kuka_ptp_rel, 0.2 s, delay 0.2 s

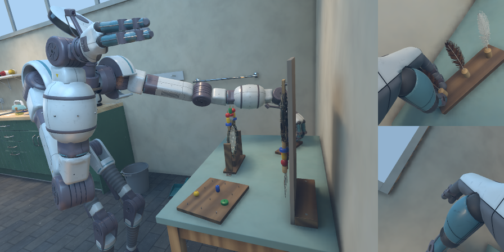R joints 68 14 4 132 19 -82 101, 739 -226 596, 73 68 3, 68 -72 -9, 119, tips 21 -14 152, 30 130 154, 6 130 155. L joints 88 41 -30 27 77 -63 -59, 896 646 38, 0 0 -100, -90 44 0, 2, tips 20 -47 152, 30 -75 154, 6 -63 151. Torso joints 424. Base. Camera 1161 -660 501, -58 77 -25, 81 57 -13

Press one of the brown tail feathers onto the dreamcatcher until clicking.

L: PTP_REL {A1 -0.18, A2 0.41, A3 -0.01, A4 1.13, A5 -0.12, A6 -0.36, A7 0.83}
L: GRIP(0.0)
L: SET_thumb({thumb_x -1.2, thumb_y 7.4, thumb_z 2.3})
L: SET_index({index_x 0.0, index_y -5.1, index_z 1.7})
L: SET_middle({middle_x 0.0, middle_y -2.8, middle_z 2.2})
